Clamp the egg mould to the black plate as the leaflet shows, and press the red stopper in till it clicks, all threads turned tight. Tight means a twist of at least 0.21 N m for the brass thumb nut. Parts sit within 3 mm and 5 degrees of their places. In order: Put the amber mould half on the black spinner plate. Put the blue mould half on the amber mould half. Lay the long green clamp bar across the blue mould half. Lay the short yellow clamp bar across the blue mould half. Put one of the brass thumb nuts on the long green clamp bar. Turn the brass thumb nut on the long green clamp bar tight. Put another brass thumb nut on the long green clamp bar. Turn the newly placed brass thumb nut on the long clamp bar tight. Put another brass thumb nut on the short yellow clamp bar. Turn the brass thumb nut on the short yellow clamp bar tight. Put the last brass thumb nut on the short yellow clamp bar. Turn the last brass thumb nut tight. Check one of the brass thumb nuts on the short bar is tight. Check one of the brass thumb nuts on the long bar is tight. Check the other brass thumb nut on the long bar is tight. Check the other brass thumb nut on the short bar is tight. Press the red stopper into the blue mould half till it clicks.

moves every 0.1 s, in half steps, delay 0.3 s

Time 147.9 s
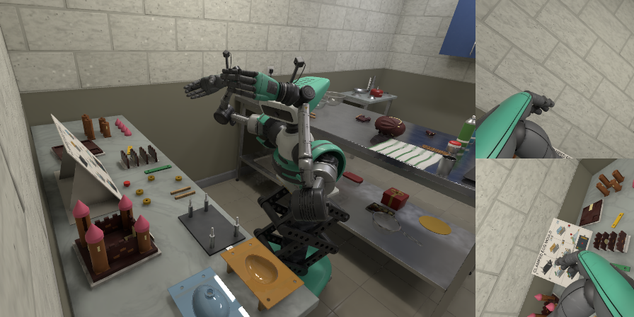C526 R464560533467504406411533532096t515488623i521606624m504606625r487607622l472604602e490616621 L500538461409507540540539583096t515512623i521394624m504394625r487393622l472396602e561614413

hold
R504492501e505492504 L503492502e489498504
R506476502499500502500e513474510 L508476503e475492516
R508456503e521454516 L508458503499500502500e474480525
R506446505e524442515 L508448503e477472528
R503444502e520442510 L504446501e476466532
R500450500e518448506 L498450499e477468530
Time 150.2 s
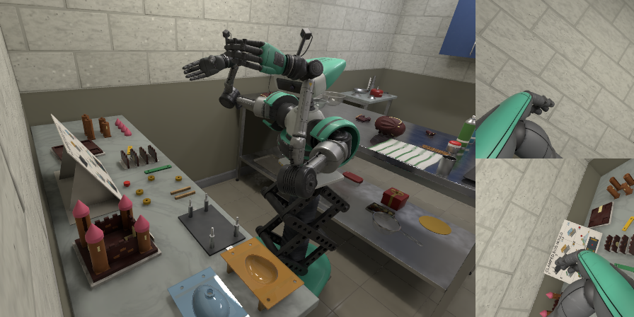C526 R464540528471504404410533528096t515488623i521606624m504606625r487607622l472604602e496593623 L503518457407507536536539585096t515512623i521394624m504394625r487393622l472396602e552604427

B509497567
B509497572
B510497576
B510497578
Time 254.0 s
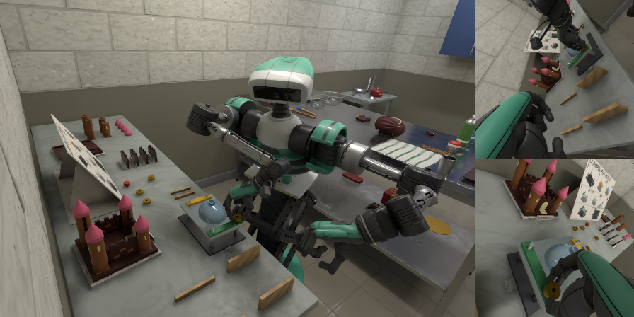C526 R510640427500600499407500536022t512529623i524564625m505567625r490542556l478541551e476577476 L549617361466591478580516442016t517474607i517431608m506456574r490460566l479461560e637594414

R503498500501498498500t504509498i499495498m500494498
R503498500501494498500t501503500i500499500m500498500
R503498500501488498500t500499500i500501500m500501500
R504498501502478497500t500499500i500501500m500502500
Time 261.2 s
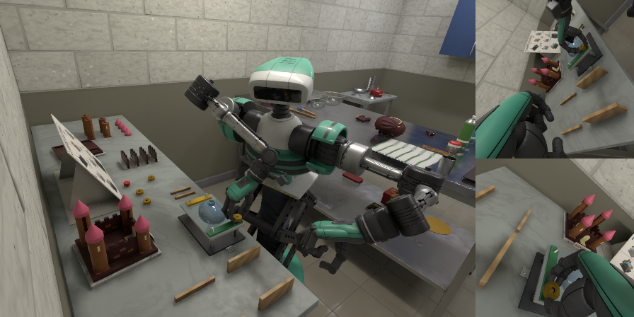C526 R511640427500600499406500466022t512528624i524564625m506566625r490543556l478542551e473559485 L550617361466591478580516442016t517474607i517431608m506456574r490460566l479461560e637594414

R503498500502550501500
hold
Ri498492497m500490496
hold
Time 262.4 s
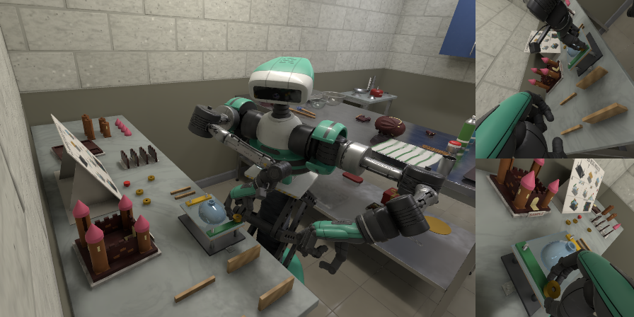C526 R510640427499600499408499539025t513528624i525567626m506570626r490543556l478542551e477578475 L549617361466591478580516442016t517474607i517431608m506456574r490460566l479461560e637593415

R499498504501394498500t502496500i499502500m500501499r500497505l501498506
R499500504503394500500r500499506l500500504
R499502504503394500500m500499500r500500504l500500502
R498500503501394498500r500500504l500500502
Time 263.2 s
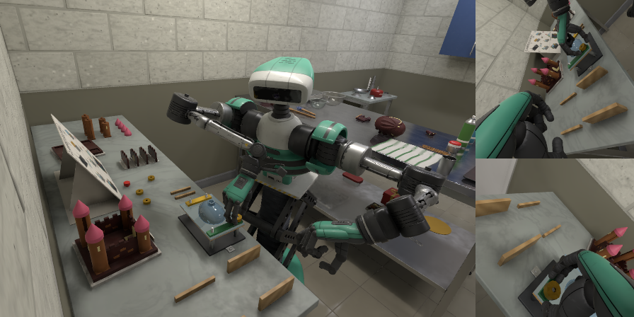C526 R510640428500600500448500414036t515521624i524573626m506573625r490541564l478540556e453573494 L549617361466591478580517442016t517474607i517431608m506456574r490460566l479461560e637593415

R497500498502412497500
R497500498501416496500l500499501
R497500498501418496500
R500498497501416498500e499558484
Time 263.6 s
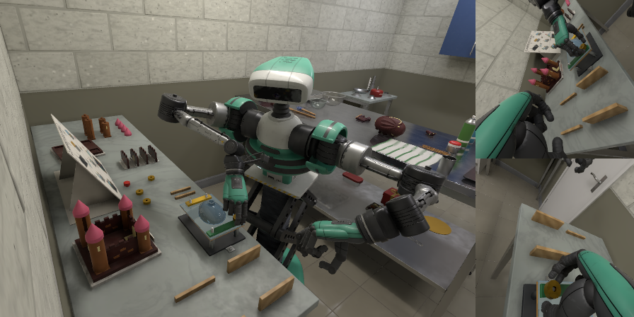C526 R510640428498600500522500402036t515521624i524573626m506573625r490541566l479540559e442578507 L549617361466591478580516442016t517474607i517431608m506456574r490460566l479461560e637593415

R500498497501408498500
R500500497501400498500
R500500497500394500500
R501500498500392500500
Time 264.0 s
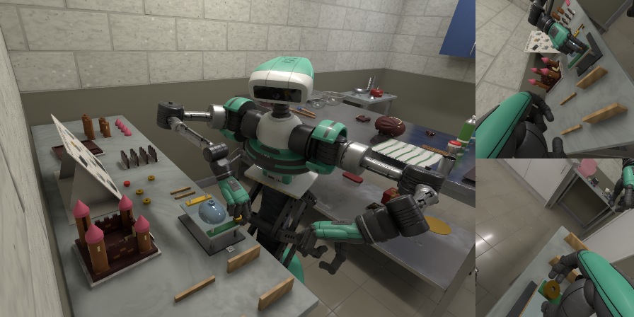C526 R509640428499600500575500434036t515521624i524573626m506573625r490540566l478539560e439588508 L549617361466591478580516442016t517474607i517431608m506456574r490460566l479461560e637593415

R501500498500392500500e563510422
R501498498502402501500e564490431
R498498499502440501500
hold
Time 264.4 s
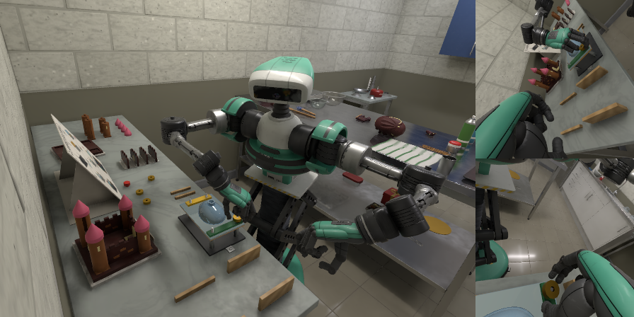C526 R509640427500600500600500504036t515521624i524573626m506573625r490540566l478539560e447598496 L549617361466591478580516443016t517474607i517431608m506456574r490460566l479461560e637593415

hold
hold
R500500500499504502500t500502501i500496500m500497500
R500500500499506502500t500508501i500490500m500491500
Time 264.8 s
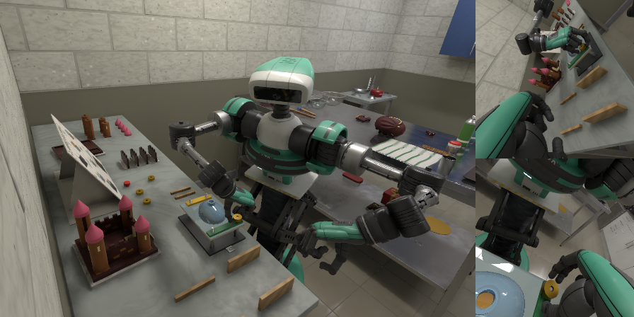C526 R509640427501600500587499549036t515521624i524573626m506573625r490540566l478539560e456597486 L550617360466591478580516442016t517474607i517431608m506456574r490460566l479461560e637593415

R499498502500506500500t500511500i500487500m500488500
R498498503500508500500t500512500i500497500m500489500
R496500502500514500500t501503498i499498498m500500498l501500499
R496500502500526500500t502510496i499495497m500498496r500500497l501500498e481494518
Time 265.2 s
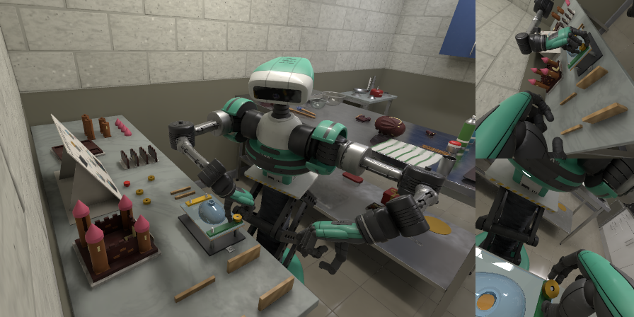C526 R509640427500600500588500547030t515524625i524569626m506569625r490540566l478539560e455597487 L549617361466591478580516442016t517474607i517431608m506456574r490460566l479461560e637593415

R496500502500556500500t503516494i499491497m500494495l501500497
R498498503499586502500t503515496r500500497
R499498504499602502500i498490498m499491498r500500497l501500497e443482573
R500498503498604499500r500500497
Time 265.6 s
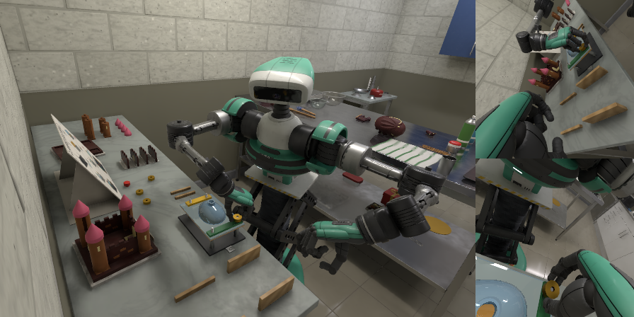C526 R509640428500600500593500537024t514528624i524567625m506567625r490540565l479539559e453597489 L550617360466591478580517443016t517474607i517431608m506456574r490460566l479461560e637593415

R500500503498598499500r500500497l501500498e465456561
R500500503498594499500r500500497l500500498
R499500502497590500500
R500500503499586502500m500493497r500501497l500501498
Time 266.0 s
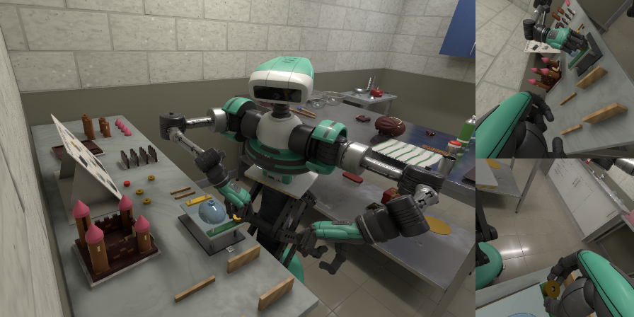C526 R509640428499600500595501469022t514529624i524566626m506566625r490540561l479539555e442593503 L549617361466591478580517442016t517474607i517431608m506456574r490460566l479461560e637593415

R500500503500584500500
R500500503500586500500
R502500501499590502500r499501499l500501499
R502500501498596503500
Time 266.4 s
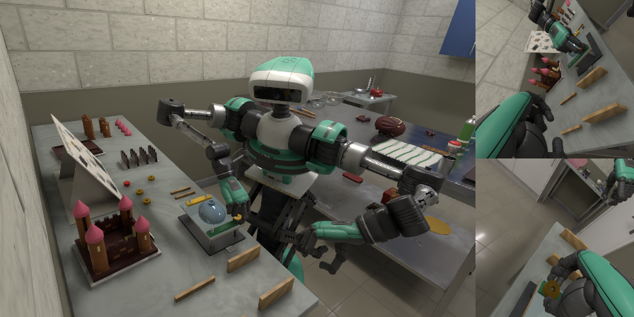C526 R509640428499600500555500417022t515529624i524566626m505566625r490540558l479539553e440581510 L549617361466591478580517442016t517474607i517431608m506456574r490460566l479461560e637593415

R502498501499602502500
R501498498499604502500r500501499l500501499
R501498498498604503500e572486424
R501498498498604503500
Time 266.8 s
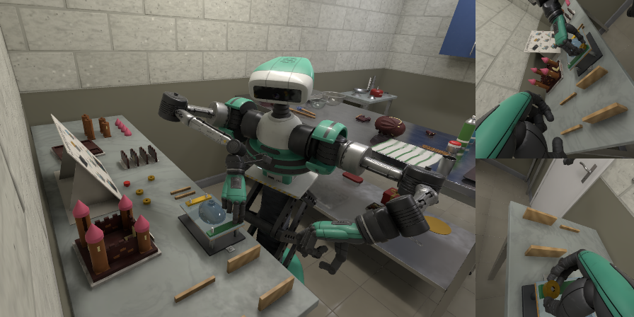C526 R510640428500600500492500400022t515529624i524566626m505566625r490541557l479541552e445575504 L549617361466591478580516442016t517474607i517431608m506456574r490460566l479461560e637593415

R502498497500604503500e577502433
R502498497500604503500e579502441
R502496497499604502500e566526449
R502496497499590502500
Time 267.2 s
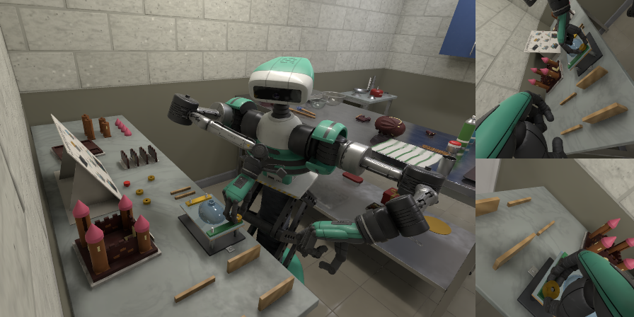C526 R510640428501600499425500434022t514528624i524565626m505566625r490542556l478542551e458574489 L549617361466591478580516442016t517474607i517431608m506456574r490460566l479461560e637593415

R504496498499572502500
R503496500499544502500
hold
hold
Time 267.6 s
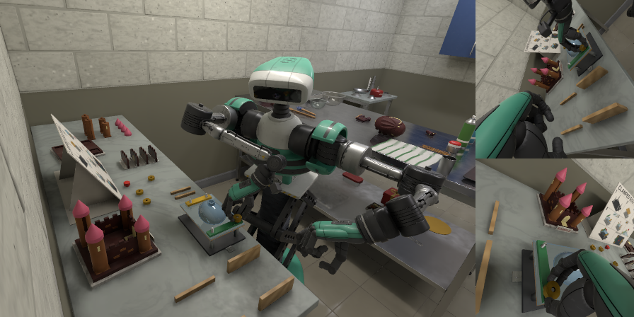C526 R510640427500600500400500501022t513529624i524565626m505566625r490542556l478542551e471578478 L549617361466591478580516442016t517474607i517431608m506456574r490460566l479461560e637593415

R503498500500498500500t504512497i499493498m500494498r500501500
R504498498500494500500t502504499i500497499m500498499
R504498498501490498500t500499500i500501500m500501500r500499500
R504500498501482498500t500498500m500501500r500499500
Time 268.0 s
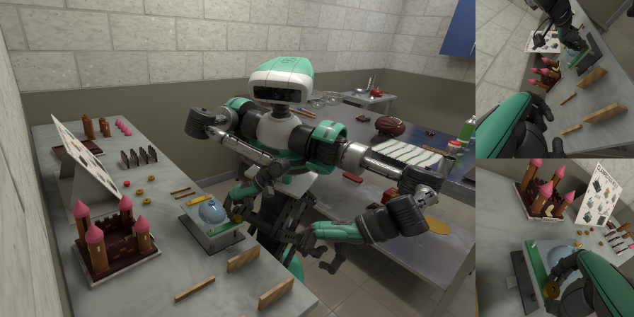C526 R510640427500600500402500520022t513529624i524565626m505567625r490542556l478542551e473580476 L549617361466591478580516442016t517474607i517431608m506456574r490460566l479461560e637593415

R503502500500462500500t500498500i499501500m500501500
R503502500500440500500t500497500i500501500m500501500e476476519
R502502501502430501500t500494500i500505499m500504499r500500501l500500501e474454528
R500500503502432501500t501495500i500505499m501505499r500500503l500499503e472458531
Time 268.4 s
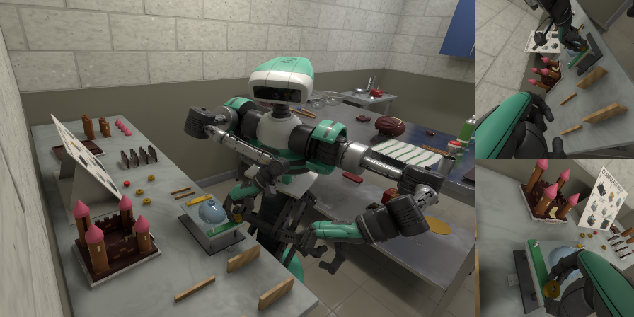C526 R511640427500600500401500513025t513528624i524568626m505569625r490542556l478542551e472580477 L549617361466591478580516442016t517474607i517431608m506456574r490460566l479461560e637593415

R500498503501458498500i500503500m501504500r500499503l501497504
R499498502501486498500t502499500m501500500r500499507l501498505
R498498499500498500500r500499505l500499503
R500500500m500498501r500500504l500500502
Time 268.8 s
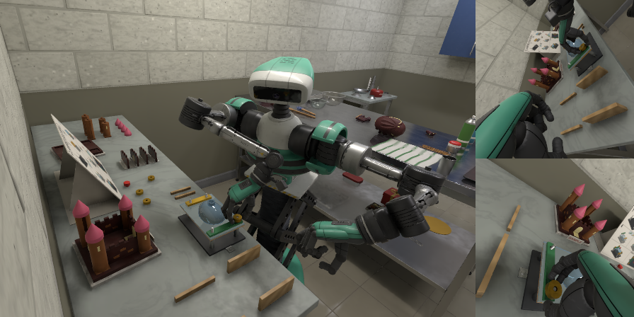C526 R511641427499600500406499466034t513523624i524572625m505573625r490542557l478541552e467573482 L549617361466591478580517442016t517474607i517431608m506456574r490460566l479461560e637593414

Rt500502501i500496500r500500503l500500503
R502500501t500508501i500491500m500493501
R502498501500502500500t500511501i500487500m500488500
R503498500500504500500t500511500i500493500m500487500
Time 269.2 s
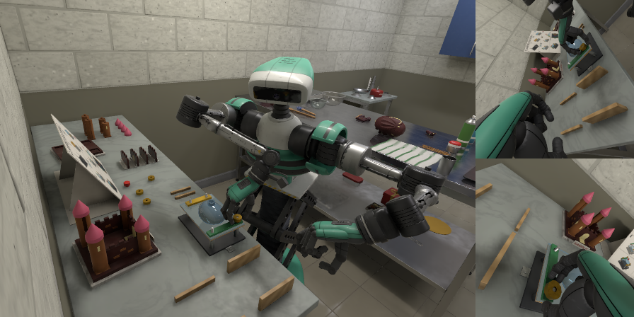C526 R511641427500600500409500459036t515522624i524573626m506573625r490540563l478539557e466572483 L549617360466591478580516442016t517474607i517431608m506456574r490460566l479461560e637594415

Rt501504498i499497498m500497498
R504498501500502500500t503521492i498490496m499490494r500500498l501500499
Rt505535483i497482493m499483490r500500497l501500497
R502498501500504500500t506540479i497478491m499478489
